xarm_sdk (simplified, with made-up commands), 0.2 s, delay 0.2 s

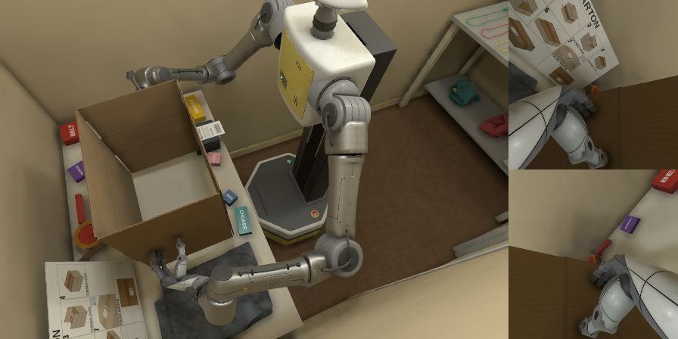R 676 -85 1039, -2 100 -1, 82 1 -57, 75, tips 11 5 134, 25 97 135, 7 96 135, -11 97 132. L 658 358 1037, 5 -100 0, -82 -4 57, 77, tips 11 -3 134, 25 -96 136, 6 -96 135, -11 -98 131. Base. Camera 510 638 1886, -19 -45 -87, -94 34 2
right.set_servo_cartesian([676.4, -84.7, 1039.0, -90.7, -55.2, 1.9])
right.set_gripper_position(616)
right.move_thumb(11.2, 5.3, 134.0)
right.move_index(24.9, 97.0, 135.1)
right.move_middle(6.5, 96.3, 135.2)
right.move_ring(-11.1, 97.3, 131.5)
left.set_servo_cartesian([658.5, 357.7, 1037.3, 90.0, -55.2, 2.8])
left.set_gripper_position(630)
left.move_thumb(10.8, -3.3, 134.1)
left.move_index(24.7, -96.4, 135.6)
left.move_middle(6.1, -96.4, 134.8)
left.move_ring(-11.3, -97.6, 131.1)
base.move(0.0, 0.0, 0.0)

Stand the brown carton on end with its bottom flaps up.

right.set_servo_cartesian([674.9, -76.8, 1009.1, -91.9, -55.0, 1.9])
right.set_gripper_position(583)
right.move_thumb(12.0, 9.4, 134.9)
right.move_index(24.9, 96.5, 135.3)
right.move_middle(6.5, 96.4, 135.3)
right.move_ring(-11.2, 97.1, 131.5)
left.set_servo_cartesian([658.8, 350.4, 1007.2, 91.5, -55.1, 2.7])
left.set_gripper_position(525)
left.move_thumb(11.9, -6.6, 134.9)
left.move_index(24.7, -96.5, 135.6)
left.move_middle(6.1, -96.6, 135.2)
left.move_ring(-11.3, -97.8, 131.1)
